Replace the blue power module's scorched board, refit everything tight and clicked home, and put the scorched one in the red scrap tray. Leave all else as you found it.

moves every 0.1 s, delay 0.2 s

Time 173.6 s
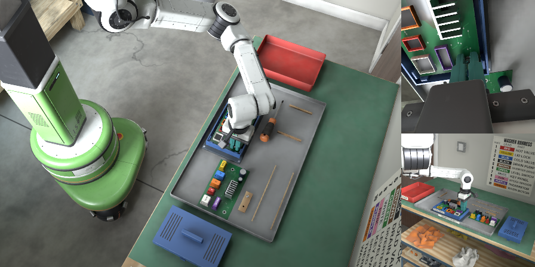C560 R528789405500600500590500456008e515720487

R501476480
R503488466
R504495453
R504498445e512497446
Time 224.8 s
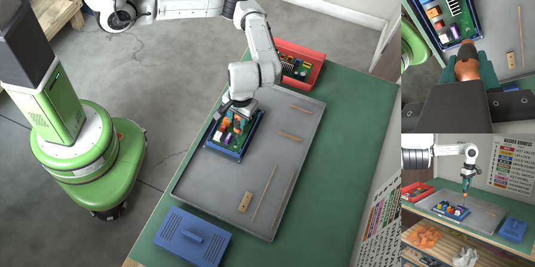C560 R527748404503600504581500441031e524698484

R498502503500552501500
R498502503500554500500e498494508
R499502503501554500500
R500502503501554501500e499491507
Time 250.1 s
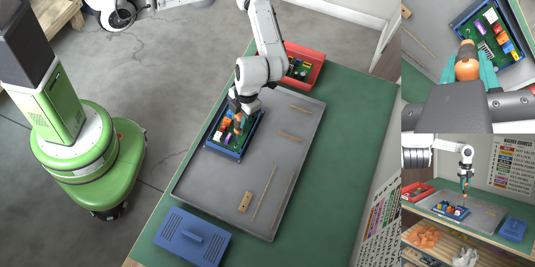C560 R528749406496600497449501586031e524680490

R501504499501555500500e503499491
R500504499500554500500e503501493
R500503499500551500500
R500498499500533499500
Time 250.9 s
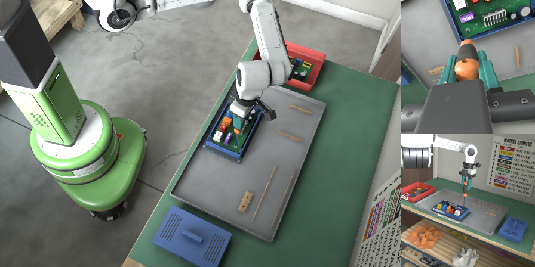C560 R529748405496600502557500583031e526678485

R500500503500448500500
R499499503500443500500e497500508
R498499501501442500500
R498500501501442500500e499497505
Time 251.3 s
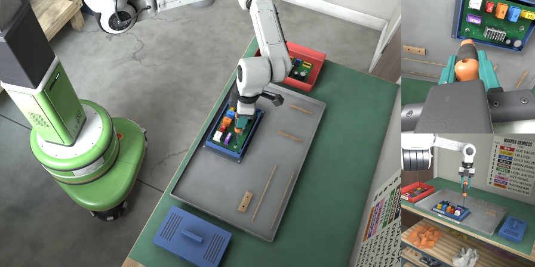C560 R529747406495600499496500600031e525677487

R498500502500442500500
R498500502500441500500e498496505
R497501500500441500500
R497498499500442500500e499494502
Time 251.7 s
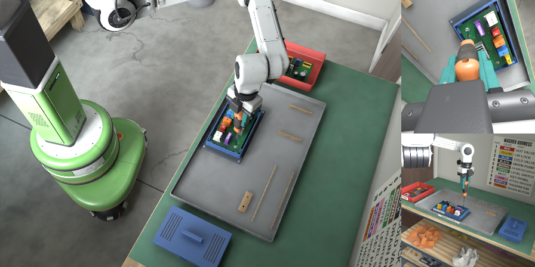C560 R528748407497600496422500563031e524676490

R497499500500442500500
R498500499500441501500
R498499498500441500500e502496495
R498499498500442500500
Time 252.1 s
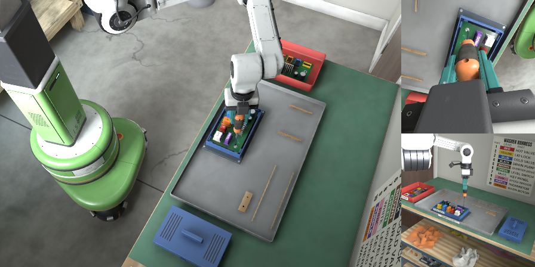C560 R527748406501600496401500483031e524675490

R498500498500442500500e502497494
R499501498500441500500
R500499498500441500500e502495493
R500498498500442500500
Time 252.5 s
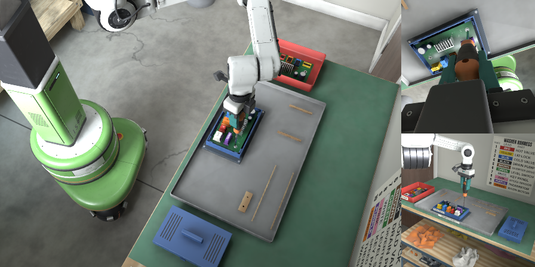C560 R526748406504600498448500415031e525674488

R501499498500442500500
R501500497500441500500e503501492
R501500498500443500500
R501500499500451500500e501498496
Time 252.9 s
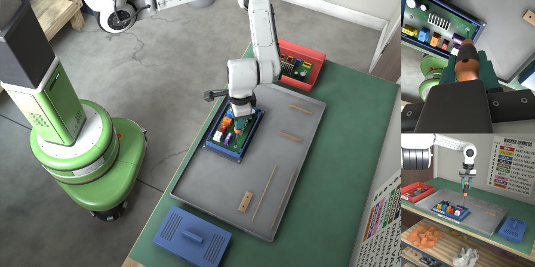C560 R527747405504600501530500404031e526673485

R501500499500462500500
R501500500500478500500
R500501500
R500506500
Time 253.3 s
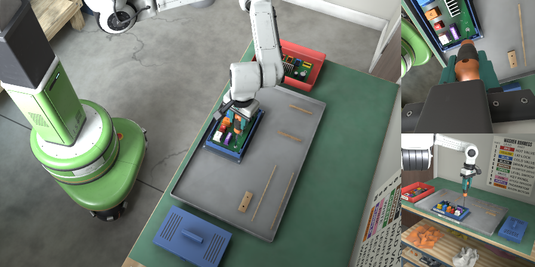C560 R527748404502600504581500441031e526673483

R500508500
R500506500
hold
hold
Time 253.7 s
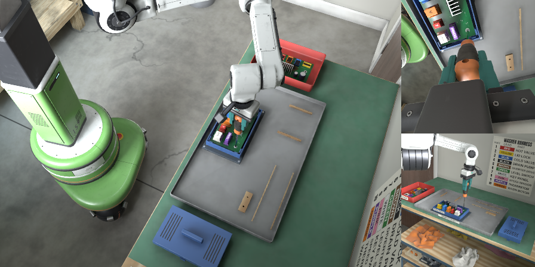C560 R527749404502600504583500444031e526674483

R499504501500524500500
R498504501500548500500e499500505
R498504502500557500500e498498507
R498504502500556500500e498500507
R499504502500555500500e498502508
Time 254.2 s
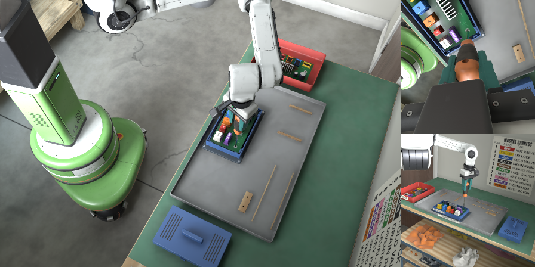C560 R527749404504600503560500420031e526674483

R499505502500555500500e498501508
R500505503500555500500e498502506
R500505503500555501500e498503506
R500505502500555501500e498504507
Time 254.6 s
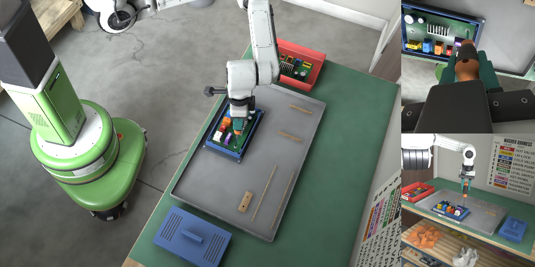C560 R526749405505600499485500401031e525673486

R500505502500555500500e498505506
R501505502500555500500e498505506
R502504502500555501500e499505503
R502504501500555501500e499506502
